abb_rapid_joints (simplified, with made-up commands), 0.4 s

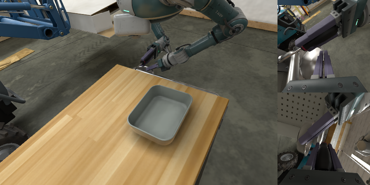R joints -41 22 -63 73 -145 -78 -142, 60 -45 900, 92 40 0, -7 17 98, 30. L joints -57 16 -30 114 -125 23 -116, 34 -38 844, 31 -76 -57, -93 -12 -35, 4. Torso joints 638. Camera 419 609 1395, -30 -66 -69, -84 53 -14
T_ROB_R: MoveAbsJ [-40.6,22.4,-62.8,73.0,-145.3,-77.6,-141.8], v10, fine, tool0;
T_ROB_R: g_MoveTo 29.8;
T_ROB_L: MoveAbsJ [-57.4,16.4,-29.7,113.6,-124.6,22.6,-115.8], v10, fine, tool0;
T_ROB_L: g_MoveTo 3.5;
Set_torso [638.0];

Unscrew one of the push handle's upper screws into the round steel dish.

T_ROB_R: MoveAbsJ [-34.8,24.8,-73.6,73.4,-136.1,-81.0,-92.3], v150, fine, tool0;
T_ROB_R: g_MoveTo 0.0;
T_ROB_L: MoveAbsJ [-57.4,16.5,-29.9,113.6,-124.4,22.3,-116.0], v10, fine, tool0;
T_ROB_L: g_MoveTo 0.0;
